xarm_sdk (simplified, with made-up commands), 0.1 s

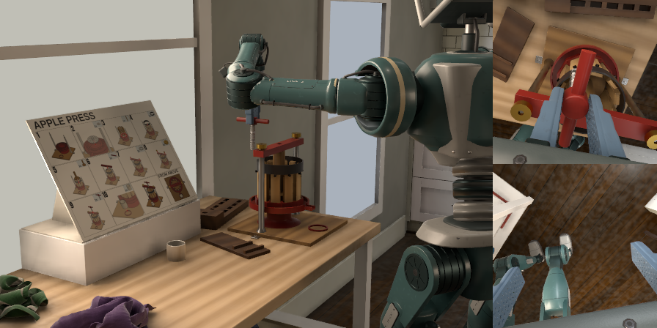R 371 -294 275, 1 1 -100, 0 -100 -1, 110. L 496 365 317, 0 -1 -100, 65 -76 0, 24. Base. Camera -1296 1006 601, 92 -32 -21, -33 -94 0
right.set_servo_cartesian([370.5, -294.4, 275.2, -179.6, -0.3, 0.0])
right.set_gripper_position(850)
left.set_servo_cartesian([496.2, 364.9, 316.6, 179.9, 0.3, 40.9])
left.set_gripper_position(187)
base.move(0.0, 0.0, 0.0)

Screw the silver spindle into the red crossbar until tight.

right.set_servo_cartesian([370.4, -294.8, 275.4, -179.6, -0.3, 0.0])
left.set_servo_cartesian([483.4, 324.8, 350.6, 180.4, 0.5, 40.5])
left.set_gripper_position(3)
base.move(0.0, 0.1, 0.0)
